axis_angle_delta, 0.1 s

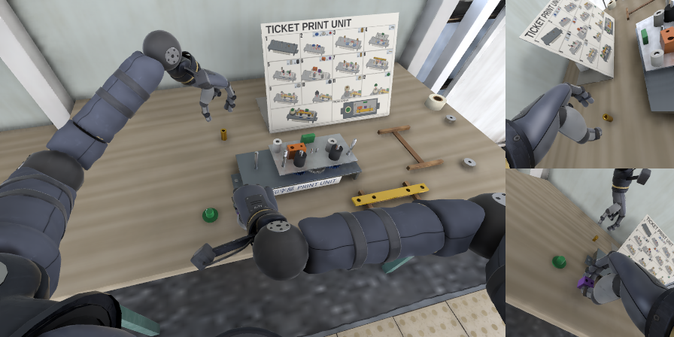R 378 135 899, 20 13 -97, 82 53 24, 13, tips 15 33 124, 24 60 126, 7 62 125, -10 40 60, -21 40 54. L 631 297 953, 0 -1 -100, -88 48 0, 52, tips 15 -13 124, 24 -80 125, 6 -80 126, -10 -40 66, -21 -40 59. Base. Head 18 50. Camera 135 42 1378, 60 19 -77, 31 -95 1

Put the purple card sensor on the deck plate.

right position: 1.4 -0.7 4.4; gripper: 0.0; thumb: 0.2 1.8 -0.6; index: -0.2 -0.9 -0.4; middle: -0.1 -0.7 -0.3; ring: 0.0 0.1 -0.3; little: 0.0 0.0 -0.1
left position: 0.0 0.0 0.0; gripper: 5.3; thumb: 0.0 0.0 0.0; index: 0.0 0.0 0.0; middle: 0.0 0.0 0.0; ring: 0.0 -0.1 -0.1; little: -0.1 0.0 -0.1
